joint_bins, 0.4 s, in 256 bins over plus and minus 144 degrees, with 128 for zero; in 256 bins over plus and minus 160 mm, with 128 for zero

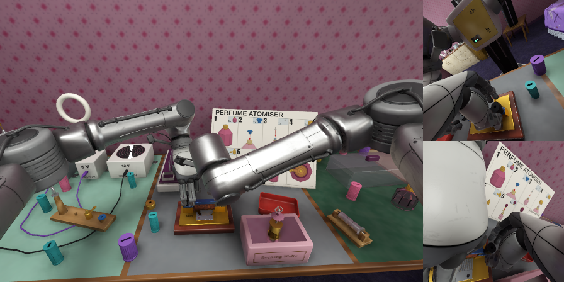R joints 102 43 -95 123 68 -92 134, 598 -58 890, 0 0 -100, 86 -52 0, 31, tips 15 27 134, 26 74 136, 7 74 135, -11 43 71. L joints 89 36 -70 79 131 -99 -96, 597 56 890, 0 -1 -100, 95 32 0, 31, tips 15 -27 134, 26 -74 135, 7 -75 135, -11 -44 71. Torso joints 571. Base. Camera 148 -4 1300, 89 -4 -45, -5 -100 0

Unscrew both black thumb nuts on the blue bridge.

128 128 128 128 128 128 128 66 129 131 128 128 125 128 128 126 128 128 128 128 128 128 128 128 128 128 128 68 128 125 128 128 129 128 128 131 128 128 128 128 128 128 128 128
